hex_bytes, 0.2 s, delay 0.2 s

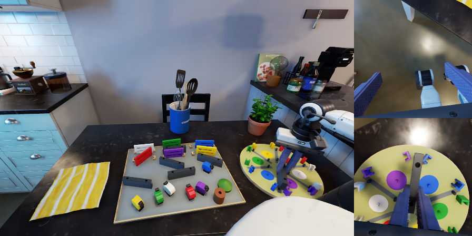R 412 458 377, 0 100 0, -88 0 47, 14. L -362 326 22, 0 100 0, 74 0 67, 128. Base. Head -42 31. Camera 526, 0 51 86, 100 0 0

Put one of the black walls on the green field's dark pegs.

7FD7F780D800800800FF9800800800800800800000800800800800800
